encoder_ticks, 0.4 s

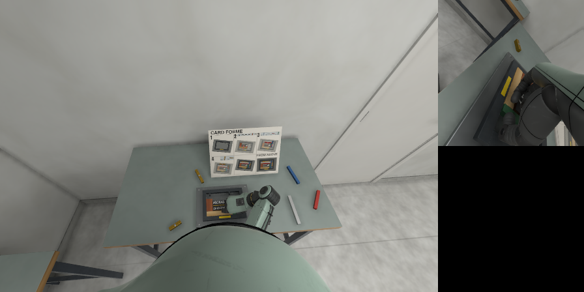R joints 22 1 92 40 -107 -122, 432 -8 29, 18 9 -98, -23 97 5, 12, tips 22 34 128, 23 78 131, 8 53 88, -13 48 79. Torso joints 843. Base. Head 10 50. Camera 106 13 939, 63 11 -77, 17 -99 0
2297,2058,3096,2499,836,662,12,22,34,128,23,78,131,8,53,88,-13,48,79,843,0,0,2048,2158,2617

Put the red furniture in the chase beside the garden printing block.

2325,2059,3173,2506,790,688,12,22,34,128,23,77,131,7,53,89,-13,49,79,843,0,0,2048,2158,2617
